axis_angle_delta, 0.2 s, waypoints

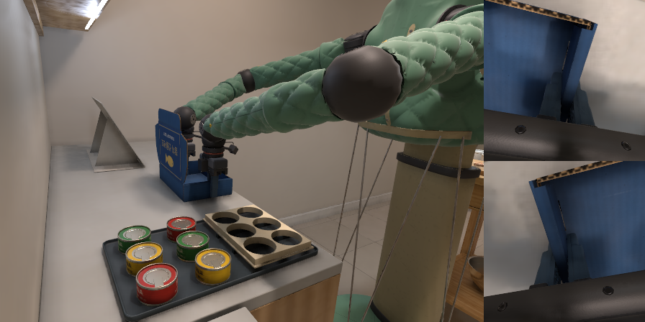R 777 -303 867, -1 0 -100, -24 97 0, 9. L 716 -63 868, -1 1 -100, -23 97 1, 9. Base. Camera 904 801 1204, -30 -92 -25, -95 30 5

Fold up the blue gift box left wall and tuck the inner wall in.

right position: -0.1 0.0 -0.3; rotation: -0.02 -0.99 -0.14 0.2; gripper: 0.7
left position: -0.1 0.0 -0.2; rotation: 0.94 -0.33 -0.13 0.2; gripper: 0.7
